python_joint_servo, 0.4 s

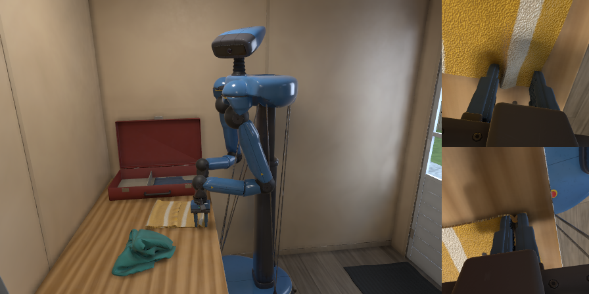R joints -45 -22 124 0 -103 141, 233 -61 16, 0 0 -100, -100 10 0, 7. L joints -4 -28 128 0 -100 -91, 262 202 16, 1 0 -100, -100 10 -1, 39. Torso joints 695. Base. Camera 298 1511 785, -11 -96 -27, -99 12 -2
right.servo_j([-0.789, -0.376, 2.162, 0.000, -1.792, 2.459])
right.gripper.move(0.007)
left.servo_j([-0.071, -0.490, 2.232, 0.001, -1.737, -1.596])
left.gripper.move(0.039)
torso.move(0.695)
base.move(0.000, 0.000, 0.000)

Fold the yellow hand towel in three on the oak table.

right.servo_j([-0.785, -0.374, 2.159, 0.000, -1.791, 2.456])
right.gripper.move(0.004)
left.servo_j([-0.062, -0.489, 2.221, 0.008, -1.730, -1.605])
left.gripper.move(0.020)
